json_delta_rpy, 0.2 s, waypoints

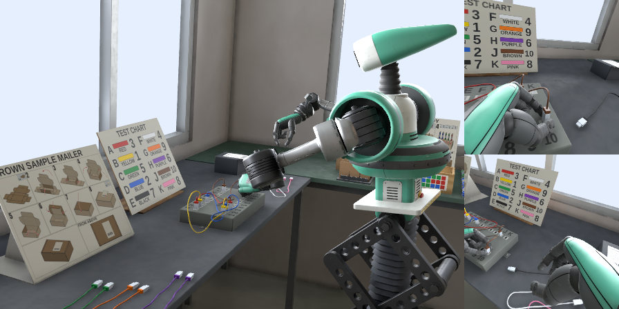R 542 -364 204, -17 47 -86, 93 36 1, 10, tips 15 29 124, 15 64 125, 6 44 74, -10 41 66, -22 39 60. L 539 -118 55, 28 -68 -68, -96 -20 -19, 1, tips 24 -38 122, 15 -63 126, 7 -45 63, -10 -43 56, -22 -42 51. Base. Camera -427 1721 635, 49 -85 -21, -86 -51 6

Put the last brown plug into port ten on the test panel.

{"right": {"position": {"x": 0.1, "y": 0.0, "z": 0.1}, "thumb": {"thumb_x": 0.0, "thumb_y": 0.1, "thumb_z": 0.0}, "index": {"index_x": -0.5, "index_y": -0.1, "index_z": -0.2}, "middle": {"middle_x": -0.1, "middle_y": 0.1, "middle_z": 0.2}, "ring": {"ring_x": 0.0, "ring_y": 0.1, "ring_z": 0.1}, "little": {"little_x": 0.2, "little_y": 0.0, "little_z": -0.1}}, "left": {"position": {"x": 0.8, "y": 0.0, "z": 2.3}, "rotation": {"roll": 1.3, "pitch": 0.4, "yaw": 0.1}, "grip": 0.02, "thumb": {"thumb_x": -1.0, "thumb_y": 0.9, "thumb_z": 0.0}, "index": {"index_x": 0.0, "index_y": -0.6, "index_z": 0.0}, "ring": {"ring_x": -0.1, "ring_y": -0.1, "ring_z": -0.1}, "little": {"little_x": 0.3, "little_y": 0.0, "little_z": -0.1}}, "base": {"forward": 0.0, "left": 0.1, "turn_left": 0.0}}
